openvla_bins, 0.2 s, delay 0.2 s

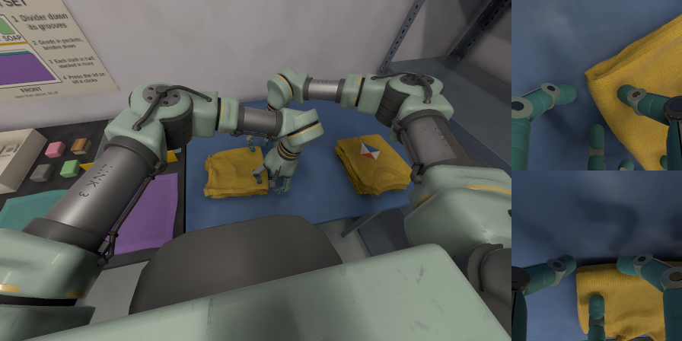R 23 -79 688, -23 63 74, -32 67 -67, 48, tips 0 -32 147, 27 16 146, -28 16 147. L 45 34 609, -25 54 80, -96 -3 -28, 48, tips 0 32 147, 28 -16 146, -28 -16 147. Base. Head -12 54. Camera 552, 0 -58 -82

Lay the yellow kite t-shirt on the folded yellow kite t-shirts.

129 129 130 128 128 128 86 128 128 128 128 128 128 128 128 128 128 129 130 128 128 128 87 128 128 128 128 128 128 128 128 128 128 128 128 128 128
